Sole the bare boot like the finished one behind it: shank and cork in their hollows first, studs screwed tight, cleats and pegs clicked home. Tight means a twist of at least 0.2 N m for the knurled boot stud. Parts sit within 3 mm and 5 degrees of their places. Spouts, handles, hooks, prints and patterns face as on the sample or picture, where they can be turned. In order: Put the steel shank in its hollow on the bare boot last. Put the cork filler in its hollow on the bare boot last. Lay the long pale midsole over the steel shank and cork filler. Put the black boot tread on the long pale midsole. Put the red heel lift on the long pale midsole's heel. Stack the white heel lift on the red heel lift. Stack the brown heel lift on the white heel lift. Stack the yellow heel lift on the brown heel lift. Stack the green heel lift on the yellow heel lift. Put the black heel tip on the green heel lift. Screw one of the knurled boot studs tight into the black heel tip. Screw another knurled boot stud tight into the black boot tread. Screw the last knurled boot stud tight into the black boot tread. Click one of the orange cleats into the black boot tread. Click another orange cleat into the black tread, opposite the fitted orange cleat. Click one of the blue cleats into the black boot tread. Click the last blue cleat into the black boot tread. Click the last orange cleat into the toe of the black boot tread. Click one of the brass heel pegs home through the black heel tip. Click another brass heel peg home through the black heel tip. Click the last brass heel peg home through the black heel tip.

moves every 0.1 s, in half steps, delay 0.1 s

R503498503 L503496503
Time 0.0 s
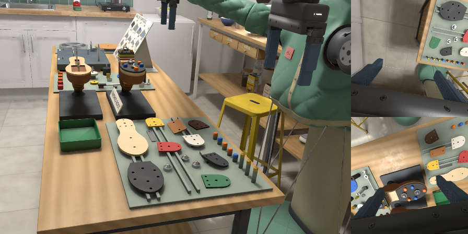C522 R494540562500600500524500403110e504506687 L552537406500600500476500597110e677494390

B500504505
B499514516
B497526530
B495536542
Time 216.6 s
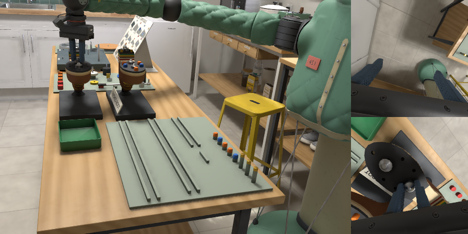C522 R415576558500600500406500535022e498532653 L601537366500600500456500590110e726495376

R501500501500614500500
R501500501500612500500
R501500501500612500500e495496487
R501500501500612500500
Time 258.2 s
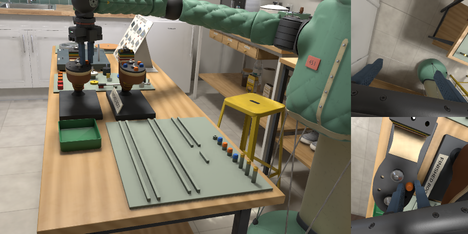C522 R423577557500600500566500575022e500530657 L600537366500600500456500590110e727495376

R500478503
hold
hold
R503498503500500500478
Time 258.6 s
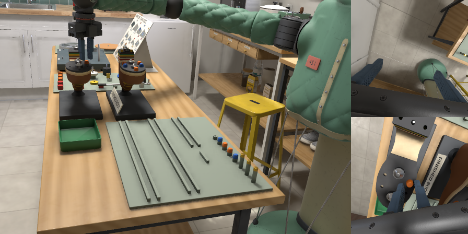C522 R423574557500600500566500575022e500529657 L601537366500600500456500590110e727495376

hold
hold
hold
R500500503
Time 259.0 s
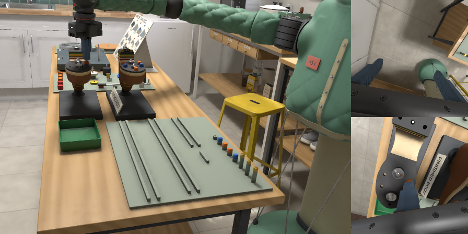C522 R423573557500600500566500575000e500529657 L601537366500600500456500590110e727495376

R500506503
R501512501
R501516501
R501522501
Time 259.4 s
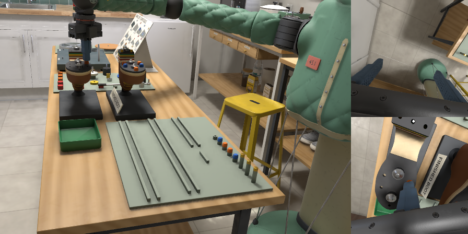C522 R423574557500600500566500575000e500529657 L601537366500600500456500590110e727495376

R500528503
R500532503
hold
hold
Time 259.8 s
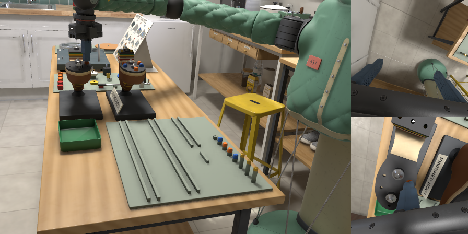C522 R423575557499600500566501575000e500530657 L601537366500600500456500590110e726495376

R501520501
R503504503500500497525
R507478498499498499500
R518450492500496500500
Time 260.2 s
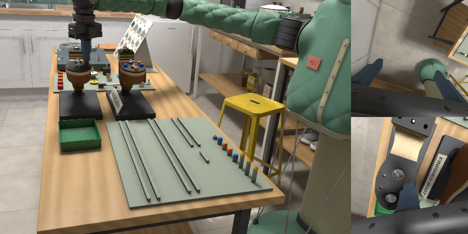C522 R423574557500600500566500575016e500530657 L600537365500600500456500590110e726495376

R553442476500494500500
R589454457500490500500e501480496
R604478447500488500500e500486494
R608490443500488500500
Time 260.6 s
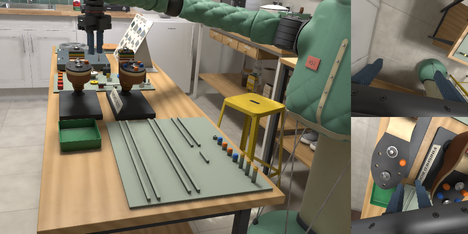C522 R438565548500600500561500579025e501525658 L601537366500600500456500590110e727496376

R607502441500490500500
R610504441499490499500
R613506441499490499500
R611510443499488499500e486496465
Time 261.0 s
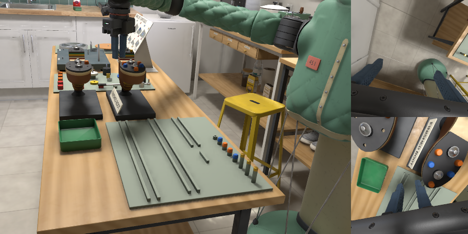C522 R458566537499600500556500583025e500525656 L600537365500600500456500590110e726495376

R608522443499488499500e485498461
R606532443499490499500
R603546446500490500500
R597552449501490499500
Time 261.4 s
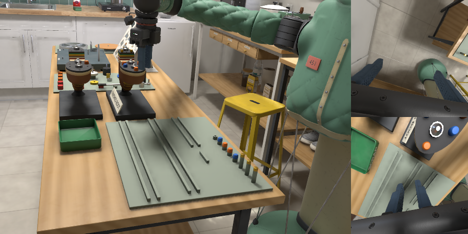C522 R483573523499600500548501588025e497525649 L601537365500600500456500590110e726495376

R596556450500488497500
R597558449499488499500e478520441
R595558452499490499500e480516437
R599558450499490499500
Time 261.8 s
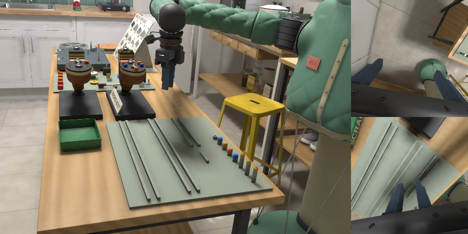C522 R500584513500600500541500591025e494528641 L601537366500600500456500590110e726495376

R596556450500490500500
R596558450500488500500
R595556449499490499500
R596556450499490499500e484528411
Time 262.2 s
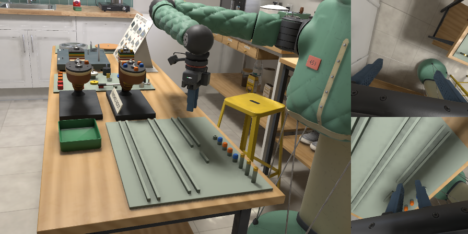C522 R523598501500600500533500594025e489534622 L601537365500600500456500590110e726495376

R589552455500490500500e488524407
R585550459500492500500e493526408
R568540465497496500500
R553532473499496499500
